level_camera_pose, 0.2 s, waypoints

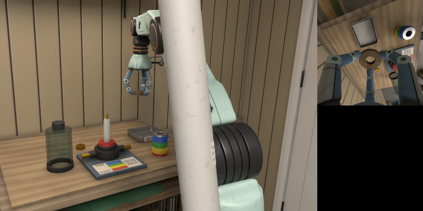R -67 237 1172, 0 100 0, -26 0 -97, 49, tips 0 -33 146, 28 16 146, -28 16 146. Base. Camera 1275, 1 24 97, 100 -4 0
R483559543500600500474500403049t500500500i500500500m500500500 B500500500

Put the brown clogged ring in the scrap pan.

R486570549500600501469501405034t500512496i486491495m514490494
